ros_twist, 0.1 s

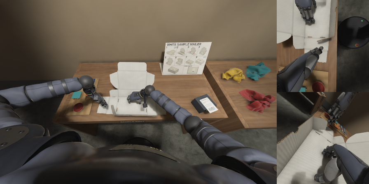R 454 88 17, 3 1 -100, 0 100 1, 71, tips 15 4 124, 21 90 126, 4 90 125, -12 91 121, -28 93 108. L 325 360 125, -53 48 -70, -52 47 71, 30, tips 56 -104 75, 27 -145 95, 5 -153 102, -18 -144 97, -40 -122 87. Base. Head 8 57. Camera 114 9 721, 54 8 -84, 14 -99 0

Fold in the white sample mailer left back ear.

right_twist: {linear: {x: 0.000, y: 0.000, z: 0.000}, angular: {x: 0.00, y: 0.00, z: 0.00}}
right_gripper: {position: 0.075}
right_thumb: {thumb_x: -0.002, thumb_y: -0.013, thumb_z: -0.006}
right_index: {index_x: 0.000, index_y: 0.000, index_z: 0.000}
right_middle: {middle_x: 0.000, middle_y: 0.000, middle_z: 0.000}
right_ring: {ring_x: 0.000, ring_y: 0.000, ring_z: 0.000}
right_little: {little_x: 0.000, little_y: 0.000, little_z: 0.000}
left_twist: {linear: {x: 0.184, y: 0.067, z: -0.040}, angular: {x: 0.04, y: 0.13, z: 0.37}}
left_gripper: {position: 0.030}
left_thumb: {thumb_x: 0.000, thumb_y: 0.000, thumb_z: 0.000}
left_index: {index_x: 0.000, index_y: 0.000, index_z: 0.000}
left_middle: {middle_x: 0.000, middle_y: 0.000, middle_z: 0.000}
left_ring: {ring_x: 0.000, ring_y: 0.000, ring_z: 0.000}
left_little: {little_x: 0.000, little_y: 0.000, little_z: 0.000}
cmd_vel: {linear: {x: 0.000, y: 0.000}, angular: {z: 0.00}}
head: {pan: 0.00, tilt: 0.00}
